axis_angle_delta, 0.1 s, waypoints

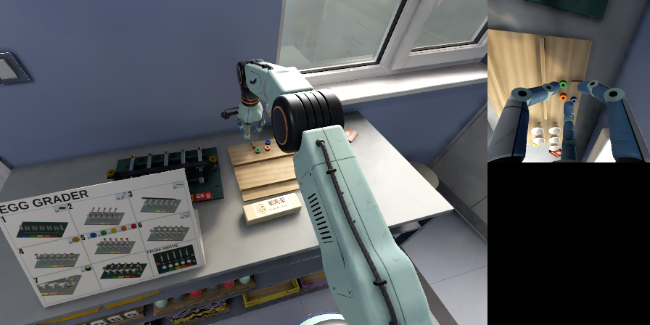R 696 -5 117, 8 -1 -100, 91 -41 8, 33, tips 0 -24 147, 21 12 147, -21 12 146. Base. Head -15 48. Camera 45 190 704, 65 -17 -74, -26 -97 0

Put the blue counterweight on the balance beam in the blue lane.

position: 1.2 -3.3 -0.1; rotation: -0.10 -0.01 0.99 26.1; gripper: 3.3; index: 0.0 0.0 0.0; middle: 0.0 0.1 0.0
base: 0.0 0.0 0.0
head: -0.2 -0.6
